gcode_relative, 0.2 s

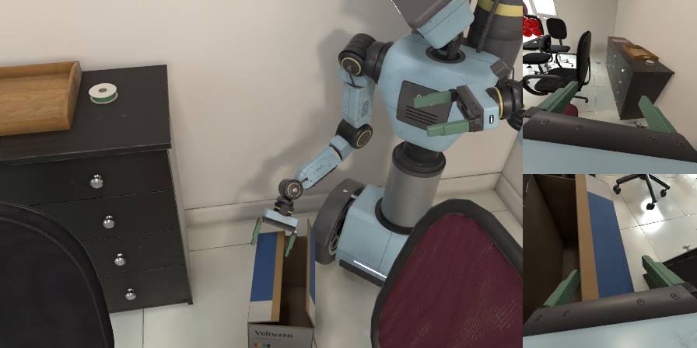R 363 -311 329, 73 11 -68, 48 -79 38, 110. L 396 83 1042, 55 -80 -24, -83 -54 -12, 110. Camera 1259 288 1614, -61 -43 -66, -58 82 0

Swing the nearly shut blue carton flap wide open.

T1 G91 G1 X2.8 Y-4.7 Z2.1 A-2.2 B-1.3 C0.1 S110.0
